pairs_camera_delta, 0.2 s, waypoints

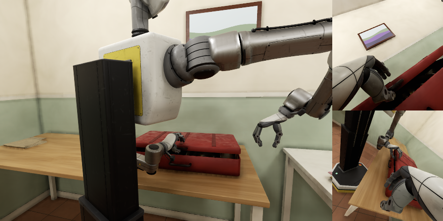R 462 152 810, 2 99 14, -89 -4 45, 39, tips 14 23 134, 25 78 135, 6 79 135, -12 79 132. L 84 202 1030, 49 45 75, -30 89 -34, 44, tips 13 -20 135, 24 -80 135, 6 -80 135, -11 -81 132. Base. Camera 509, -2 -99 -14

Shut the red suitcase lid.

R: grip=-1 thumb thumb_x=+0 thumb_y=+0 thumb_z=+0 index index_x=+0 index_y=+0 index_z=+0 middle middle_x=+0 middle_y=+0 middle_z=+0 ring ring_x=+0 ring_y=+0 ring_z=+0 | L: position x=+0 y=+9 z=+1 rotation rx=-0.1 ry=+0.0 rz=+0.1 grip=-2 thumb thumb_x=+0 thumb_y=-2 thumb_z=-1 index index_x=+0 index_y=+0 index_z=+0 middle middle_x=+0 middle_y=+0 middle_z=+0 ring ring_x=+0 ring_y=+1 ring_z=-1 | base forward=+0 left=+0 turn_left=+0.0
